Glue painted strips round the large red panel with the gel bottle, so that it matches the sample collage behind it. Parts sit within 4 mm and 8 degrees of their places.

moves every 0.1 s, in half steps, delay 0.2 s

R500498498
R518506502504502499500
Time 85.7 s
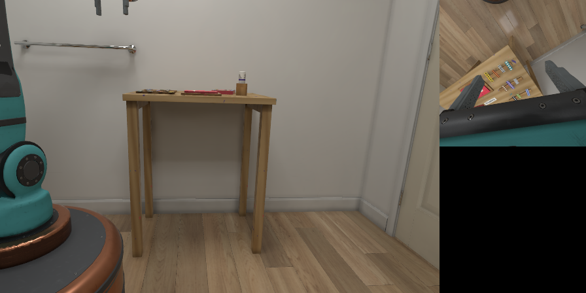C513 R391442551500600500404500527110

R547522508510504497500
R581538516516508496500
R606550520518510496500
R618556525519512493500
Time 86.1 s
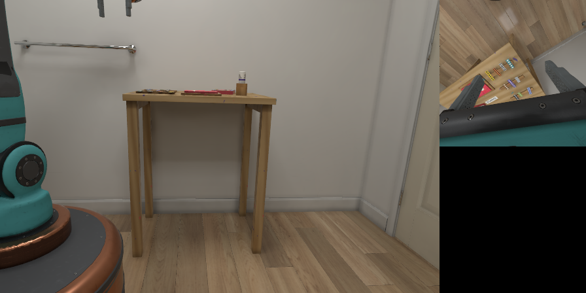C513 R393444551501600502404500528110

R622558526521512491500
R624558526523512491500
R624558524523512491500
R624558524523512491500
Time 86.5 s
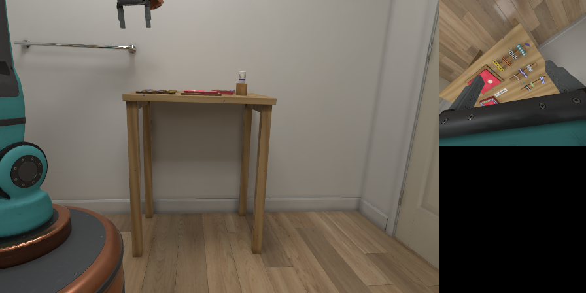C513 R414454556505599513406500534110

R624558526521512489500
R624558526521512489500
R626558526521512487500
R620556522521512489500
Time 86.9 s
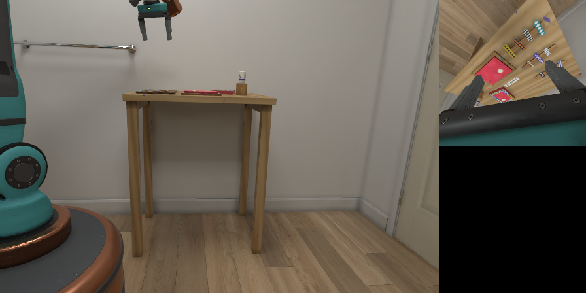C513 R435464561510596525409499541110

R612550522519512489500
R585538515515508492500
R550522510
R518506502503502496500
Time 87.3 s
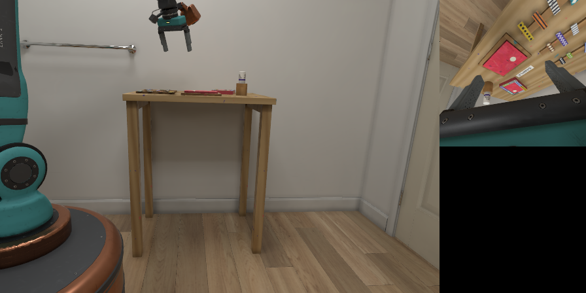C513 R455474565518592535412499547110

hold
hold
hold
hold
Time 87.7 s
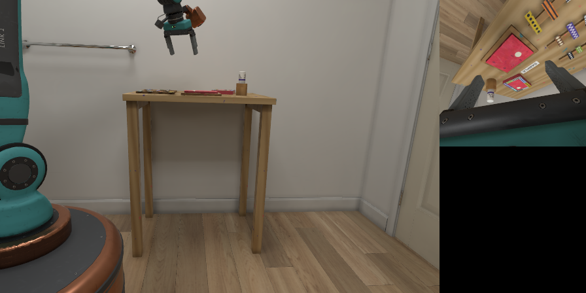C513 R460476565520591537412500548110

hold
hold
R496496499
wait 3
R504498501502500500460
R526502513504502497460
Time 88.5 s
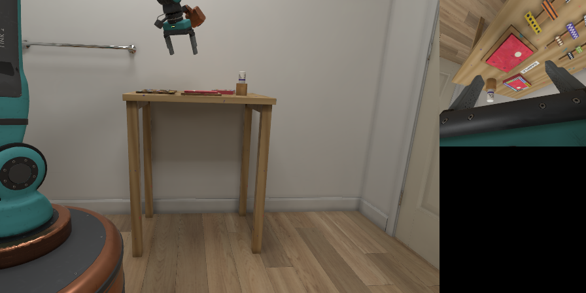C513 R459475565520591537412500548110

R554508527507506495460
R580516542513508492476
R598520552515510492500
R606522555517510490500
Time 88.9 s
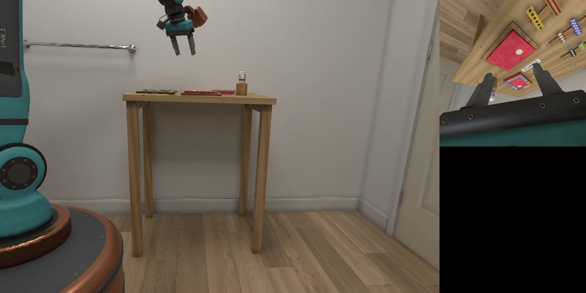C513 R463476567522590538413500549064

R610520556517512490500
R610520556519512487500
R610520556519512487500
R610520556517512488500
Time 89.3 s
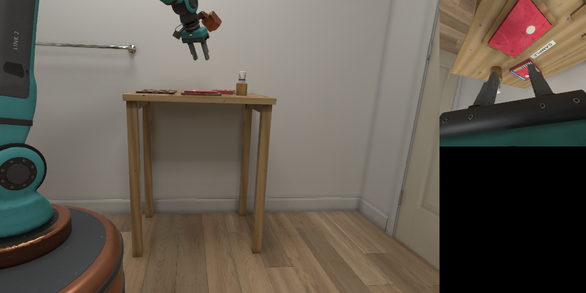C513 R478479575527586543416500553052

R610520556517512488500
R612520556516512486500
R608520556516510486500
R598516552514510486500
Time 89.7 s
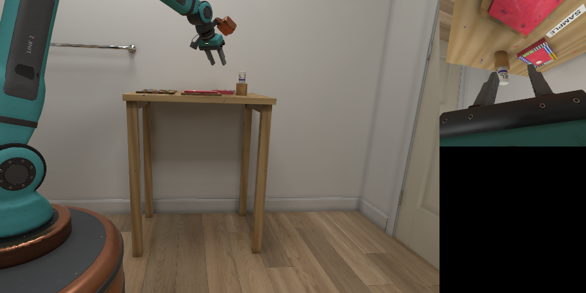C513 R499484586537578550420499560052

R582512542513508490500
R552506525509506493500
hold
hold
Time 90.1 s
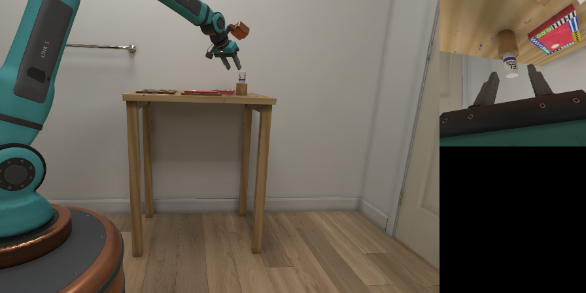C513 R517488595545571554424500564052

hold
hold
R510514515
R522532527
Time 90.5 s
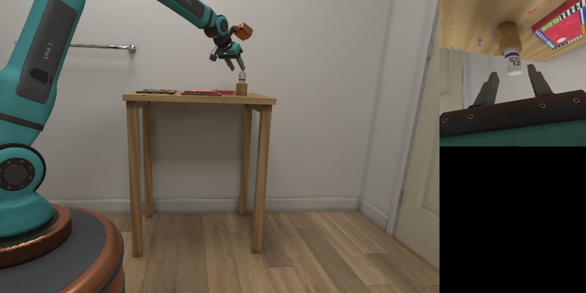C513 R520488597547569555424500565052

R534548542
R536552544
R529542537
R522532525
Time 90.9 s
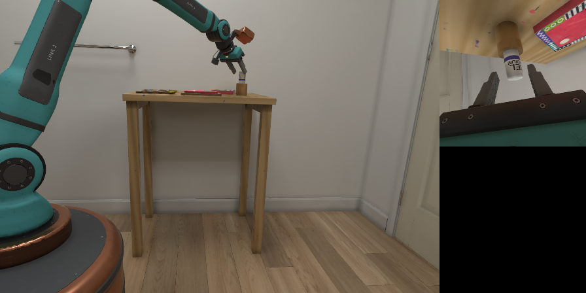C513 R522491599547570555424500565052

hold
R505504505
hold
R498496500500500500497
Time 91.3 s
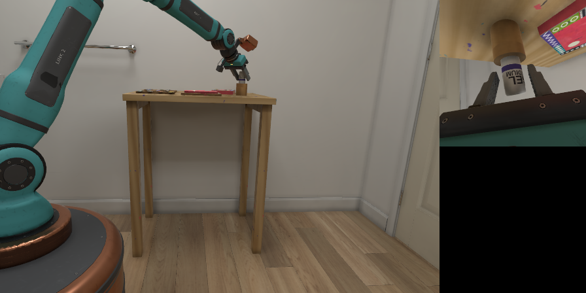C513 R528499606547570555424500565052

R498496498500500500497
R498496498500500500497
hold
R498496498500500500497
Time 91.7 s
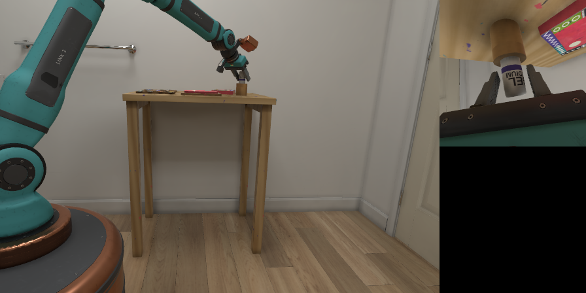C513 R528499606547570555424500565049

hold
R498496498500500498497
hold
R498496498500500500497
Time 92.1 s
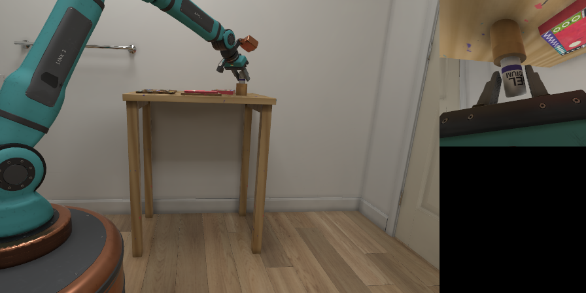C513 R528499606547570554424500565044

hold
R498496498500500500497
hold
R498498498500500500497
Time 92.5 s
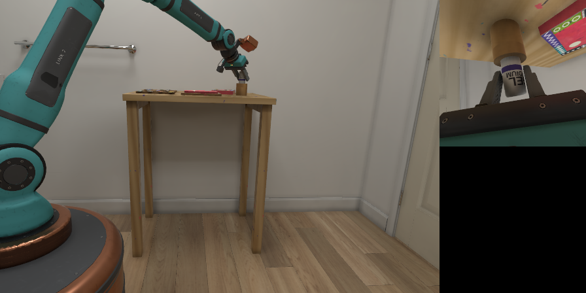C513 R528499606547570554424500565038

hold
R498496498500500500497
hold
R498496498500500498497
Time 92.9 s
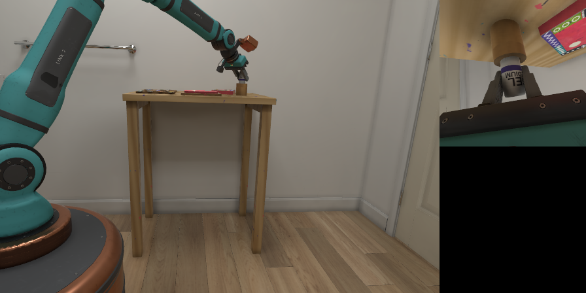C513 R528499606547570554424500565032

R498496498500500500497
R498496498500500500497
R498496500500500500497
R498496500500500500497
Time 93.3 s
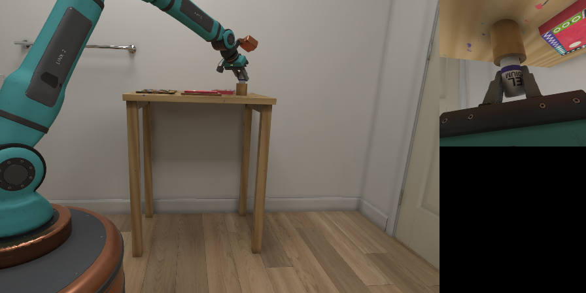C513 R528499606547570554424500565031

R498496498500500500497
R498496498500500500497
R498496498502500500497
R498492498502500500497
R498476498500500500497
R498452498500500498500
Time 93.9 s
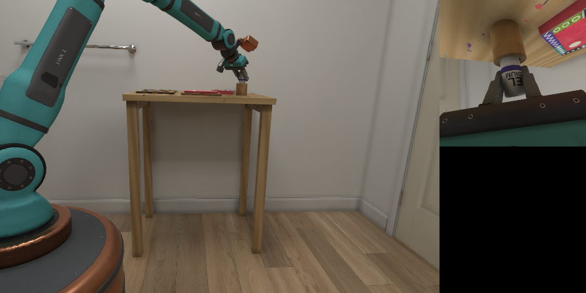C513 R528499606547570554424500565031

R496420499500500498497
R491398493
R470402474500496500497
R445424453500492500497
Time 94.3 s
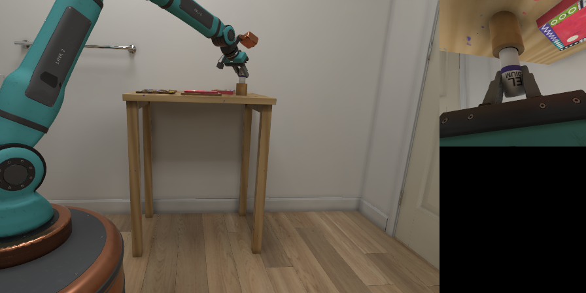C513 R528495606547570554424500565031

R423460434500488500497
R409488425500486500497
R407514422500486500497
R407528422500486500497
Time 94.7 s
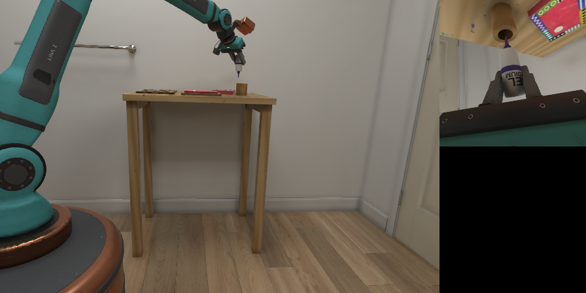C513 R521480600545569556422500563031

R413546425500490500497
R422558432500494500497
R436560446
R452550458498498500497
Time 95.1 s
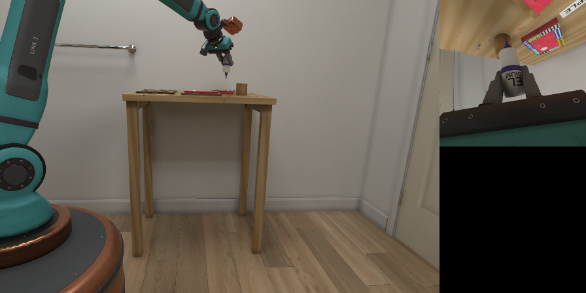C513 R506484587541569560417500556031

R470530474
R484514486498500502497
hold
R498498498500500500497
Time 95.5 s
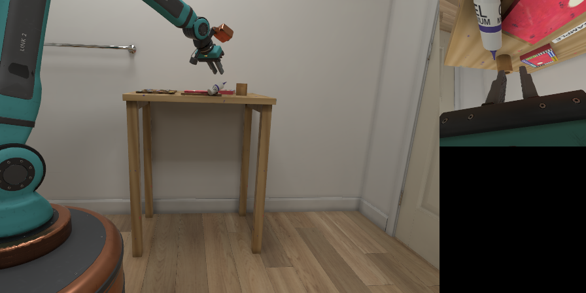C513 R497494579540569560417500555025

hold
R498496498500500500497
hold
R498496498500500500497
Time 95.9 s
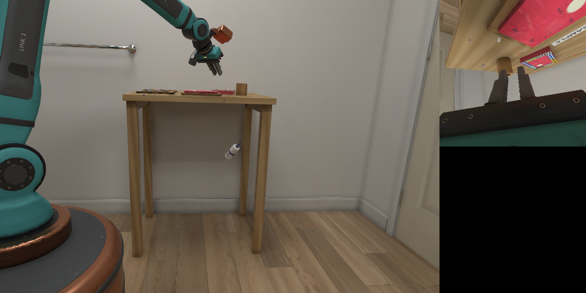C513 R496494579540569560417500555019

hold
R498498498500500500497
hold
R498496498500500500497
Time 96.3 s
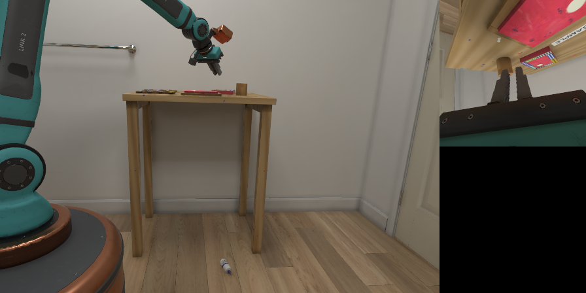C513 R496494579540569560417500555013

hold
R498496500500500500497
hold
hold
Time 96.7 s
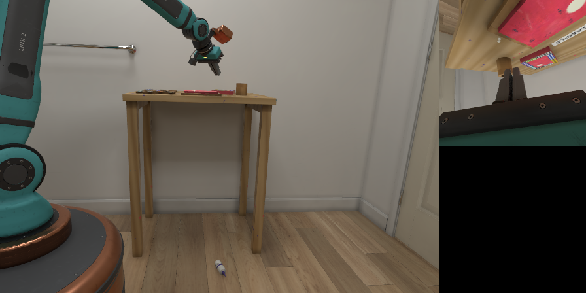C513 R496494579540570560417500555003

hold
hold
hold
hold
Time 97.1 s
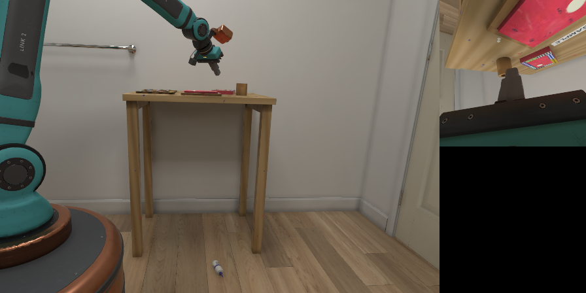C513 R496494579540570560417500555000

R498484482496500503540
R499470464491500505540
R502448435481498511540
R503440413474496516540
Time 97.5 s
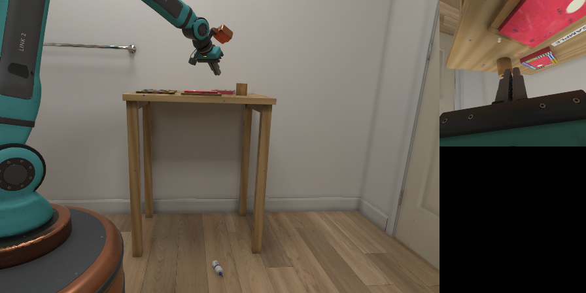C513 R496494579539570559417500555004

R504450391468490520540
R504468374464486521540
R504488364464480521526
R504504362462476519500
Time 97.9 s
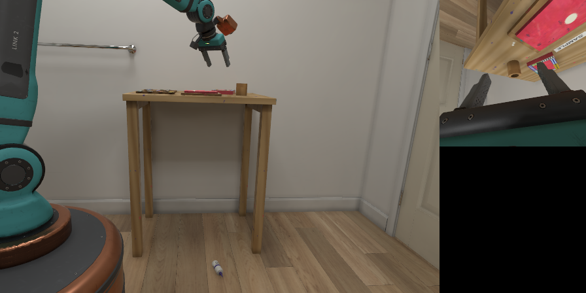C513 R497485563530582549415500553094

R504512360462474519500
R504516360462474517500
R505514358462474515500
R505514356459474513500
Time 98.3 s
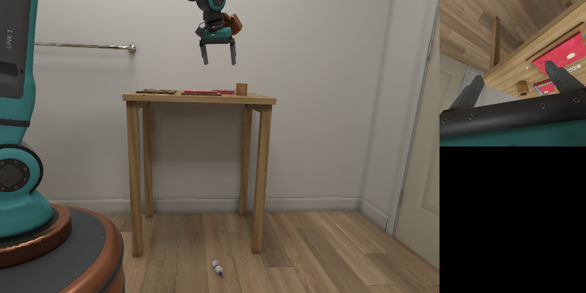C513 R498486540515593534409500540110

R507514356459472511500
R507514358459472511500
R509512358459474509500
R508512362459474507500
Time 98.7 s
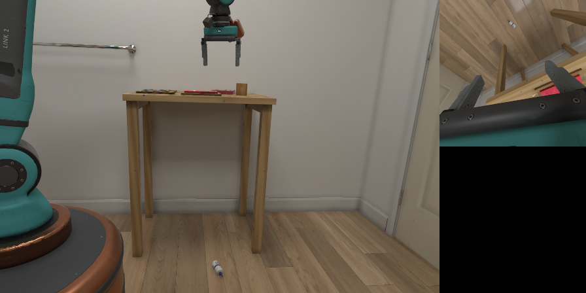C513 R499488517504599514403500526110

R508508378464478505500
R507506400470482504500
R504502439482488502500
R502502469490494501500
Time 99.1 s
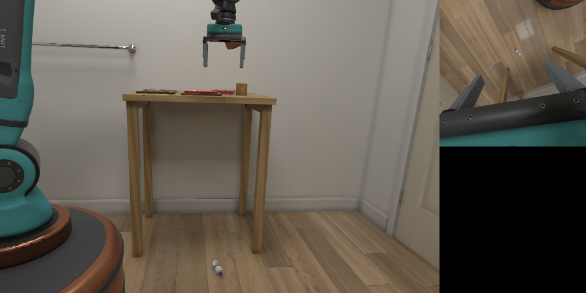C513 R501490495499600492401500512110

R499500490
hold
hold
hold
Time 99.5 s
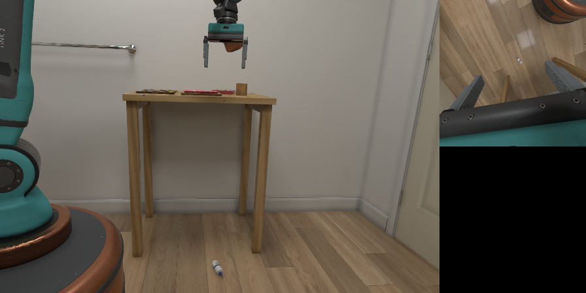C513 R501491489499599486400500508110

R504532499500500498497
R510568501500500498497
R516606502500498500497
R520620501
R518630500500498500497
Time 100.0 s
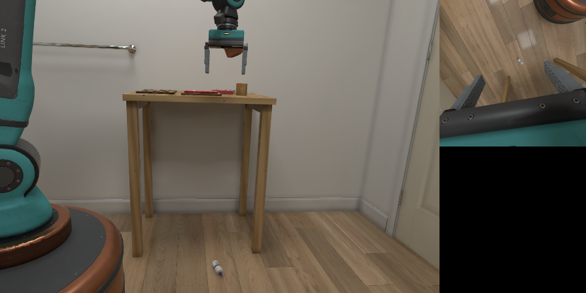C513 R502498489499599486400500508103

R516634500500498500500
R512634500500496498497
R510634501500494498500
R506634499502494500497
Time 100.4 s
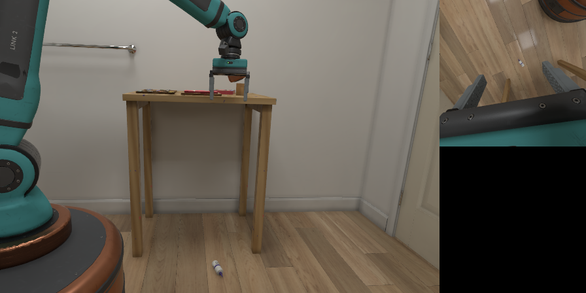C513 R506520490499599486400500507097

R504634499502494500500
R502636500502494500497
R500636500500492498500
R500636500500492498500
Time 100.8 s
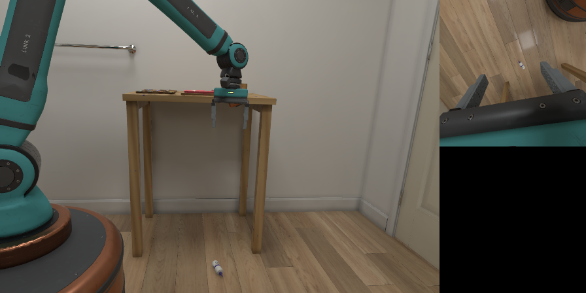C513 R507543490499599486400500503091

R500634498500490500500
R498634498500492500500
R498636498500492500500
R498636500500492500500
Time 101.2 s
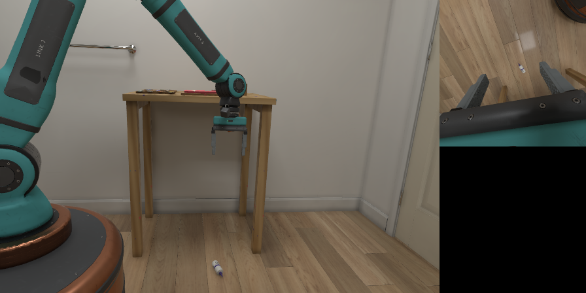C513 R508567490500599486400500498091

R500636500502490500500
R498634502502490500500
R499634506500492498500
R498634514500492498500
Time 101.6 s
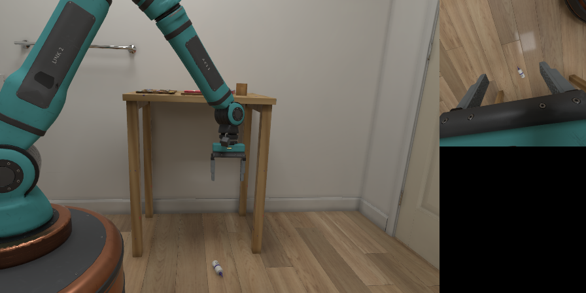C513 R508590490500599486400499493091

R497634523500492498500
R496632531500490498500
R495628537498490500500
R494626547496490499500
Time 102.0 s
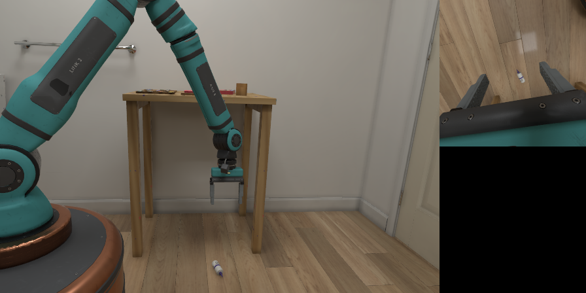C513 R508613492502599485401500489091

R493622555496490499500
R492618564496490499500
R491614568496490499500
R492612574498490498500
